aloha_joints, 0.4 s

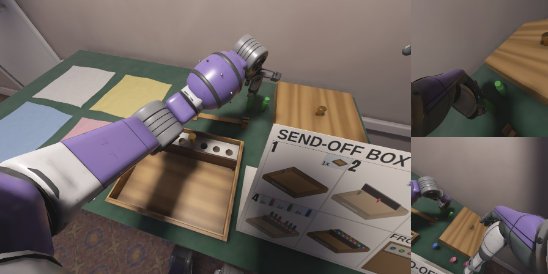R joints 113 55 -42 126 -103 111 -122, 447 -208 1143, 0 0 -100, 100 0 0, 96, tips 15 -12 123, 21 106 124, 4 106 125, -13 107 122. L joints 83 3 -39 66 20 -74 24, 674 4 861, 0 0 -100, -98 20 0, 10, tips 16 -32 124, 23 -60 126, 7 -56 125, -10 -41 58. Torso joints 395. Base. Head 18 55. Camera 167 22 1263, 54 18 -82, 31 -95 0
[1.442, 0.056, -0.685, 1.152, 0.344, -1.292, 0.415, 0.11, 0.016, -0.032, 0.124, 0.023, -0.060, 0.126, 0.007, -0.056, 0.125, -0.010, -0.041, 0.058, 1.973, 0.967, -0.733, 2.193, -1.803, 1.939, -2.130, 1.00, 0.015, -0.012, 0.123, 0.021, 0.106, 0.124, 0.004, 0.106, 0.125, -0.013, 0.107, 0.122, 0.395, 0.000, 0.000, 0.000, 0.315, 0.962]

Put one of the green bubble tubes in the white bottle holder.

[1.510, 0.064, -0.680, 1.198, 0.385, -1.390, 0.423, 0.00, 0.015, -0.039, 0.122, 0.023, -0.057, 0.125, 0.006, -0.051, 0.123, -0.010, -0.042, 0.057, 1.969, 0.968, -0.734, 2.195, -1.805, 1.937, -2.129, 1.00, 0.015, -0.012, 0.123, 0.021, 0.106, 0.124, 0.004, 0.106, 0.125, -0.013, 0.107, 0.122, 0.396, 0.000, 0.000, 0.000, 0.314, 0.962]
